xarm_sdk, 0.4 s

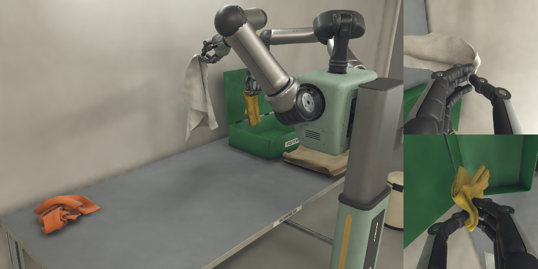R 652 -284 321, 24 0 -97, -95 18 -24, 7, tips 0 -10 143, 23 10 145, 0 15 147, -23 9 145. L 589 132 561, 87 -1 -49, 49 4 87, 2, tips 0 6 143, 23 -4 144, 0 -14 147, -23 -3 144. Base. Camera -591 1358 814, 66 -68 -34, -71 -70 2
right.set_servo_cartesian([652.1, -283.5, 320.8, -166.2, 2.6, -100.1])
right.set_gripper_position(47)
right.move_thumb(0.0, -9.7, 142.7)
right.move_index(23.0, 10.3, 145.1)
right.move_middle(0.0, 14.9, 146.8)
right.move_ring(-23.0, 8.6, 144.6)
left.set_servo_cartesian([589.3, 131.7, 560.7, 119.4, 2.4, 90.8])
left.set_gripper_position(13)
left.move_thumb(0.0, 5.9, 142.9)
left.move_index(23.0, -3.6, 144.0)
left.move_middle(0.0, -13.7, 147.0)
left.move_ring(-23.0, -2.7, 143.9)
base.move(0.0, 0.0, 0.0)

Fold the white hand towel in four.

right.set_servo_cartesian([652.2, -283.7, 320.7, -166.2, 2.6, -100.1])
right.set_gripper_position(0)
right.move_thumb(0.0, -0.9, 138.8)
right.move_index(23.0, 5.9, 143.4)
right.move_middle(0.0, 6.3, 144.1)
right.move_ring(-23.0, 5.5, 144.2)
left.set_servo_cartesian([589.4, 131.4, 560.8, 119.4, 2.4, 90.8])
left.set_gripper_position(0)
left.move_thumb(0.0, -4.1, 137.8)
left.move_index(23.0, -1.5, 143.1)
left.move_middle(0.0, -2.6, 143.1)
left.move_ring(-23.0, -2.4, 143.9)
base.move(0.0, 0.1, 0.0)
